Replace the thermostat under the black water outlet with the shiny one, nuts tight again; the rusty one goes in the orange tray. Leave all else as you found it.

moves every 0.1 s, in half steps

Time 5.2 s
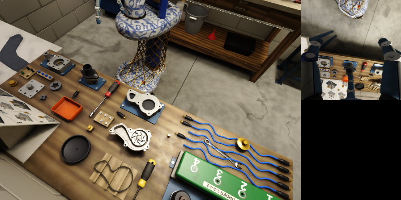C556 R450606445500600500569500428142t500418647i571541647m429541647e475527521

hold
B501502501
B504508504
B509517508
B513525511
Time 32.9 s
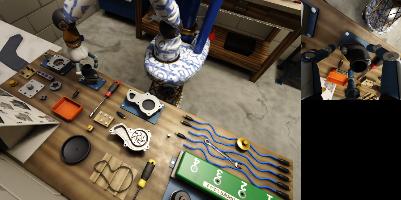C556 R426646386500600500589500455088t500448647i545526647m455526647e493539403

hold
R487498511500490500500t500503500i498498500m502498500
R475498521500482500500t500508500i493496500m507496500
R475500519500478500500t500512500i490494500m510494500
R483500511500478500500t500512500i489494500m511494500
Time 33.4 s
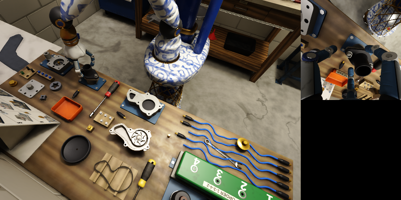C556 R423645389500600500594500465075t500455647i540523647m460523647e491540404

R492500506500486500500t500512500i490494500m510494500
Rt500512500i490494500m510494500
Rt500512500i489494500m510494500
Rt500512500i489494500m511494500
Rt500512500i489494500m511494500
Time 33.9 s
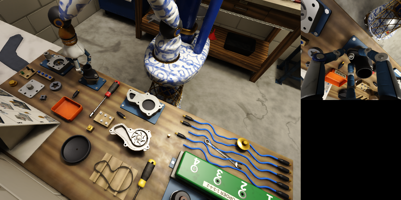C556 R421646389500600500596500471039t500474647i524514647m475514647e490540404

Rt500512500i489494500m511494500
Rt500512500i489494500m511494500
Rt500502499i497498499m503498499
Rt500507496i490494495m510494495
Rt500503500i496498500m504498500
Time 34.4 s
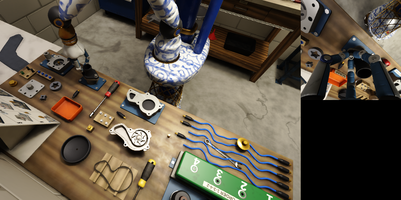C556 R421646389500600500596500471013t500486646i513508646m487508646e490540404

Rt500504499i495497498m505497498
Rt500509496i489493494m511493494
R500498500t500515491i481489487m519489487
hold
R500496500i482490488
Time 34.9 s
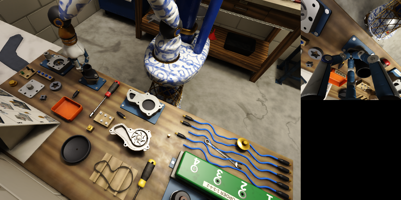C556 R421645389500600500596500471007t500489645i510506646m490506645e490540404

R500496500m517490488
R500494500t500513493
R500488502500502500500
R496472510500512500500
R489460522500526500500
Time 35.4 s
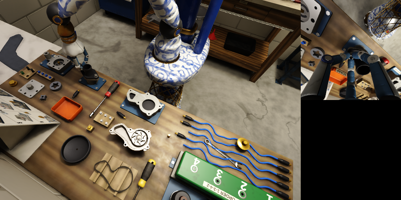C556 R421642390500600500594500467007t500489645i510506646m490506645e491539405

R470476555500550500500e492504502
R452508582500568500500
R457556570500568500500
R474594545500556500500
R489600520502530500500
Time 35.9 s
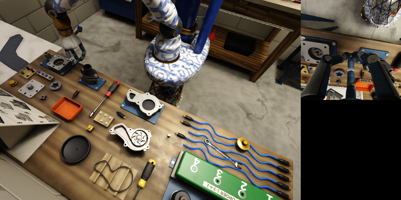C556 R413647405500600500568500427007t500489645i510506646m490506645e482545405

R498586506
R502558500500502502500
R502532500
R500514500
hold
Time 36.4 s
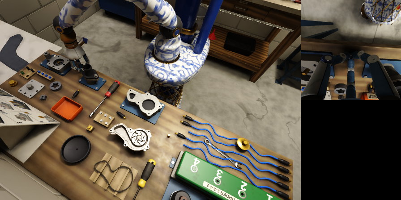C556 R412664406500600500561500421007t500489645i510506646m490506645e476551403

hold
R500500500500496500500t500507496i490495494m509495495
Rt500501500i499500500m501500500
Rt500499500i501500500m499500500
R500496498t500498500i501501500m499501500
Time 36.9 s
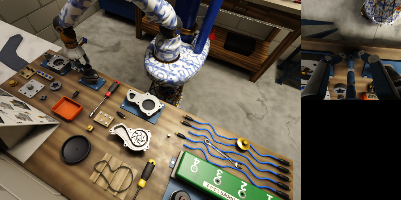C556 R412664406500600500562500422010t500487646i512507646m488507646e476551403

R500484498t500498500i502501500m499501500
R500466500500502500500t500498500i502501500m498501500
R500436500t500491500i508504500m492504500e528476501
R500408500500502500500t500485500i512507500m487507500e538468506
R502392500500504500500t500481501i516509501m484509501e542464512
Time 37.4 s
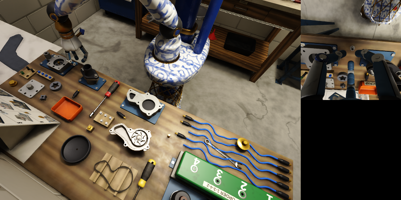C556 R412647406499600500561500421032t500475646i521512646m479512646e482546404

R502392500500512500500t500481501i517510501m483510501
R506422492500542498500t500482500i517510500m483510500
R513452485500574498500t500482500i517510500m483510500
R519472477500588500500
R525482475500590500500t500493500
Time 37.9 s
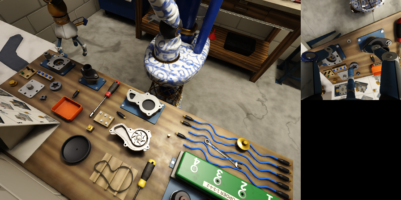C556 R415631403499600500511500401084t500449647i543525647m456525647e491540404

R529488471500590498500
R529492469500590498500e527498471
R527496469500592500500e529500469
R529500469500592500500e529500471
R529500469500590500500e529500473
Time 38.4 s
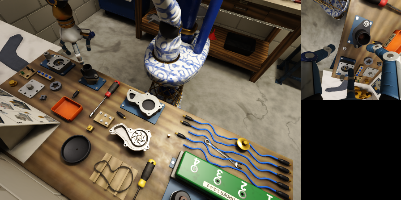C556 R423630394500600500432500426087t500448647i545526647m455526647e499539397

R529500469500590500500e527502473
R529500471500590500500e527504473
R529502469500590500500e529506471
R527506469500590500500e527508467
R527512473500590500500e526512465
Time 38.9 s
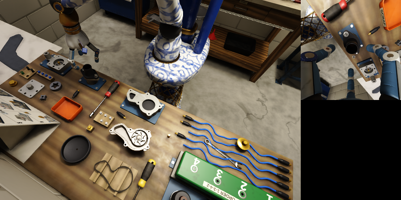C556 R431631386500600500400499502088t500448647i545526647m455526647e507540389

R523524477500586500500e520518463
R517536483500576500500e510524460
R508548490500548500500e497524468
R502552498e489520479
R500534502e488512489
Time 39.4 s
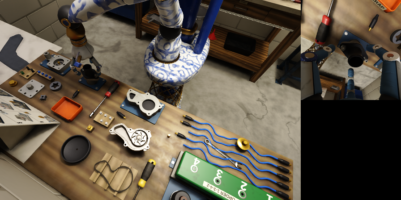C556 R434642383500600501411500546088t500448647i545526647m455526647e509546380

hold
R502500500
hold
R500502500
R500512500
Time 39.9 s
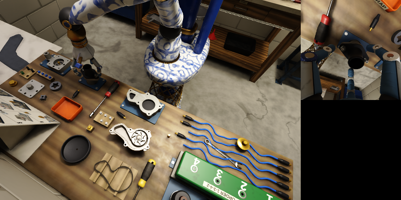C556 R434643383500600500411500545088t500448647i545526647m455526647e508546380

R498522498
R494520494
R486514489
R470506493
R458502500
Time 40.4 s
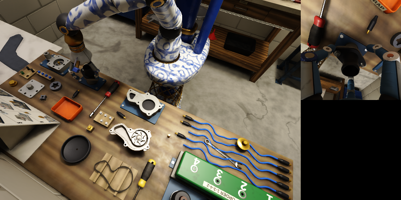C556 R429647382500600501411500545088t500448647i545526647m455526647e504549378

R473500513498500500500
R501498520
R513498519
R511500517
R509498518
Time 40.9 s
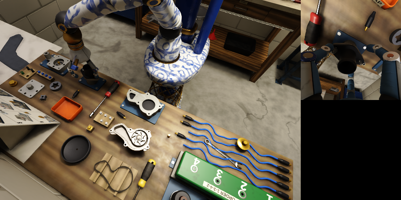C556 R429647384500600499411500546090t500444647i545526647m455526647e502549379

R507498514
R518500501t500507500
R527500487t500508500
R517498477t500507500
R501498474t500501500
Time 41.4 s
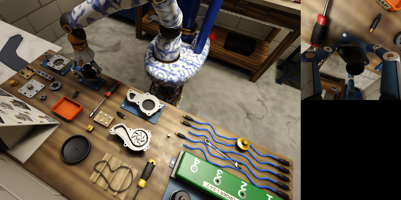C556 R433647382500600500411500546086t500450646i545526647m455526647e506547379

R495500482t500498500
hold
R500500500
hold
R496500502
R478500505e484514491
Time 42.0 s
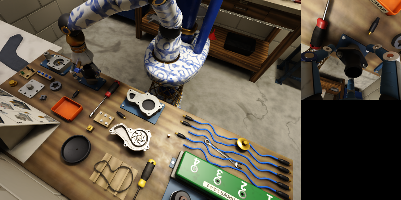C556 R432647381500600500411500545088t500448646i545526647m455526647e505548378

R462500508
R475500515
R501500522
R515500523
R513500525
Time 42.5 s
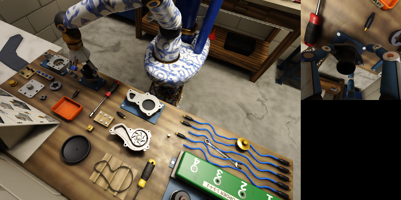C556 R429647384500600499411500546090t500444646i545526647m455526647e502549378

R503498526t500504500
R495498524t500507500
R501500524t500509500
R511500519t500511500
R519498481t500510500
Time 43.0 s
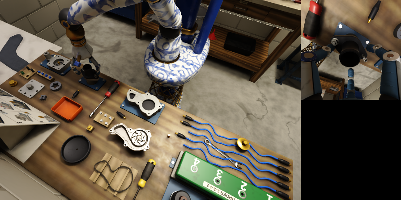C556 R430647390500600499411500545087t500448646i545526647m455526647e502547381

R518498449t500501500
R488500453t500497500
R459500480
R470500507
R499500520
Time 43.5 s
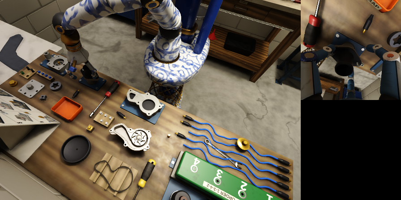C556 R427647383500600500411500545088t500448646i545526647m455526647e501550378

R515498523
R515500525
R505500528
R495498524t500507501
R501500522t500509501e500498502
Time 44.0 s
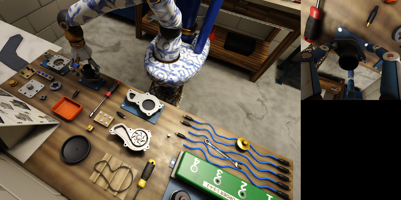C556 R429647388500600499411500546093t500440646i545526647m455526647e502548380

R513500517t500512501
R521500483t500510500
R516498451t500502500
R488500453t500497500
R459500480
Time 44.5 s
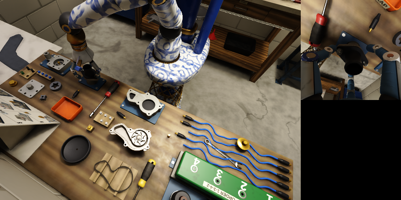C556 R432647383500600500411500545086t500451647i545526647m455526647e504549378

R470500507
R499500520
R515498523
R513500525
R505498528t500503499
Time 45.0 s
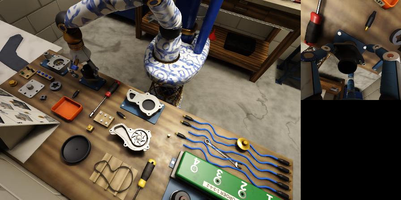C556 R429647385500600499411500546092t500442647i545526647m455526647e502549379

R497498526
R501500524t500509500
R511500517t500511500
R521498481t500510500
R518498449t500501500e525506479
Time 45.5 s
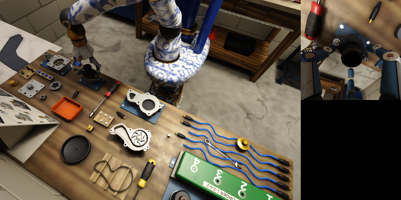C556 R431647389500600499411500546087t500449646i545526647m455526647e504547381

R488500455t500498500
R459500482t500497500
R470500507
R499500520
R515498523
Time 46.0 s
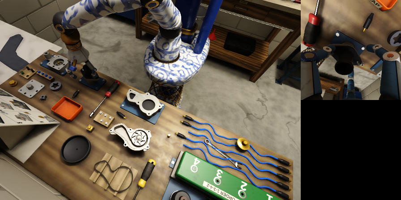C556 R428647383500600499411500546088t500448646i545526647m455526647e501550378

R515500525t500499500
R505498528
R495498526t500506501
R501500524t500509501
R513500517t500511501
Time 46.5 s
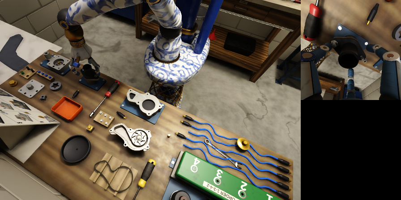C556 R430647389500600500411500546091t500443647i545526647m455526647e502548380

R521498481t500510500
R516498449t500501500
R486500455t500498500
R459500482t500497500
R472500507
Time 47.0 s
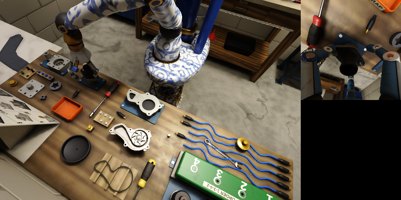C556 R428647382500600500411500545087t500449647i545526647m455526647e502550378

R501500520e500500502
R515498523
R513500525
R505498528
R497498526t500506500
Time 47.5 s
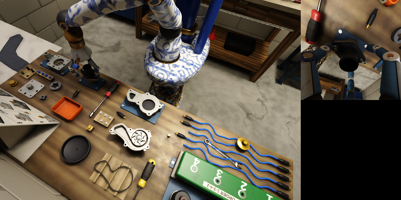C556 R430647386500600499411501546092t500441647i545526647m455526647e502549379

R501500524t500509499
R511500517t500510499
R519498483t500509499
R518498451t500501500
R488500455t500498501
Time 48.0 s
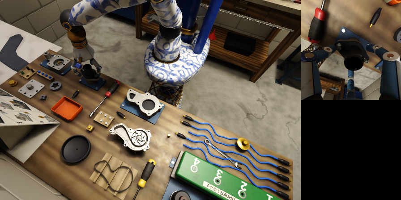C556 R432646386500600500411500545086t500451646i545526647m455526647e505547379

R459500480t500497501
R470500507
R501500518
R515498521
R513500525
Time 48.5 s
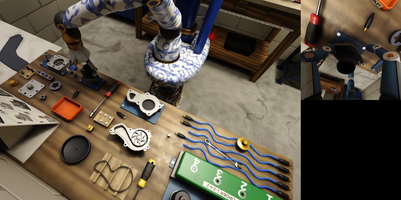C556 R429647384500600499411500546090t500445647i545526647m455526647e502549379

R503500528
R497498526t500506500
R501498524t500509500
R511500517t500511500
R521500483t500510500
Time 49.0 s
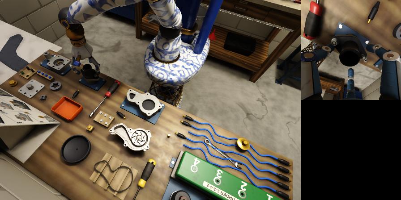C556 R430647390500600499411500546088t500448647i545526647m455526647e503547381

R522498451t500502500e529504479
R514498459t500498500
R505500482t500496500
hold
hold
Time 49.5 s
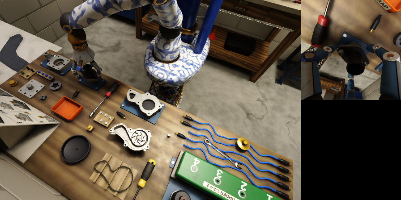C556 R433646382500600500411500545088t500448647i545526647m455526647e507548378

R474500497
R452500498
R468502509
R499500520
R515498523
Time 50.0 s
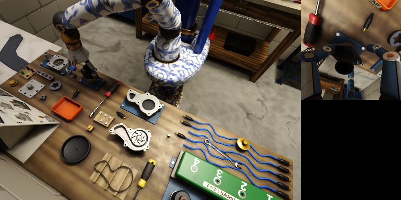C556 R428647383500600499411500546088t500447647i545526647m455526647e502550378

R513498523t500501500
R505498526
R495498526t500507500
R501500524t500509500
R511500517t500511500
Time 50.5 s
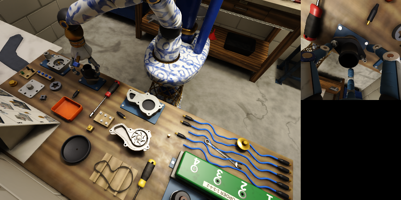C556 R430647389500600500411500545091t500444646i545526647m455526647e502548381

R519498481t500509500
R516498451t500501500
R488500455t500497500
R461500480
R472500507
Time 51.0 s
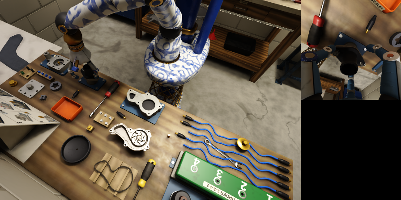C556 R430646382500600500411500545087t500449646i545526647m455526647e502550378

R499500520
R513498523e508494504
R513500525
R505500526
R497498526t500506500
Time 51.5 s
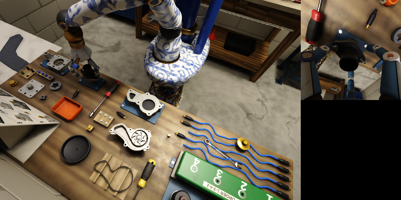C556 R430646386500600499411500546092t500442646i545526647m455526647e503549379

R501498524t500509501
R511498519t500511501
R519500483t500510500
R518500449t500502500
R488500453t500498500
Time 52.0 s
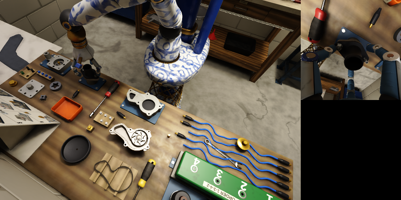C556 R433646384500600500411500545086t500451647i545526647m455526647e505547379

R459500480t500497500
R470500507
R501500520
R515498523t500499500
R513500525
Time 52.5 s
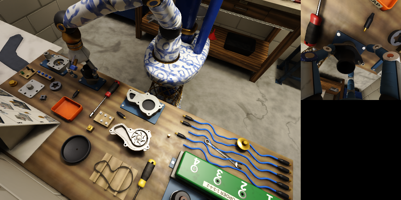C556 R429646384500600499411500546089t500445647i545526647m455526647e502549379

R505498528
R497498526t500506500
R501498524t500508500
R511498519t500510500
R519500483t500509500
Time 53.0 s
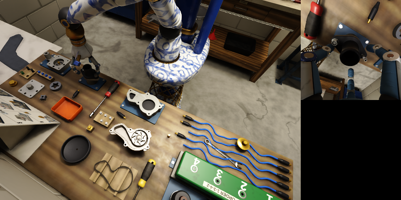C556 R431646390500600499411500546088t500448647i545526647m455526647e503547381

R516500449t500502500e523508477
R488500453t500498500
R461500480
R470500507
R499498520
